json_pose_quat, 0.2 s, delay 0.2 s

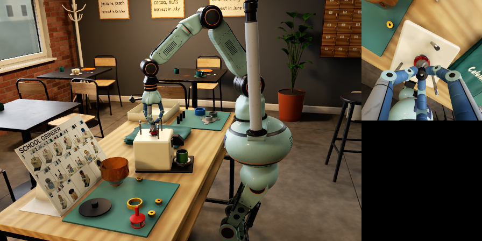R 398 252 228, -1 1 -100, 14 -99 -1, 19, tips 0 -17 146, 15 8 146, -15 9 146. Base. Camera -187 1616 738, 29 -90 -33, -95 -30 -3
{"arm": {"position": [0.398, 0.252, 0.228], "rotation": [0.003, -0.998, -0.069, 0.004], "gripper": 0.019, "thumb": [0.000, -0.017, 0.146], "index": [0.015, 0.008, 0.146], "middle": [-0.015, 0.009, 0.146]}, "base": [0.000, 0.000, 0.000]}

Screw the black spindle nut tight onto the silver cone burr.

{"arm": {"position": [0.398, 0.253, 0.229], "rotation": [0.002, -0.940, 0.342, 0.003], "gripper": 0.004, "thumb": [0.000, -0.009, 0.143], "index": [0.004, 0.002, 0.141], "middle": [-0.005, 0.003, 0.141]}}
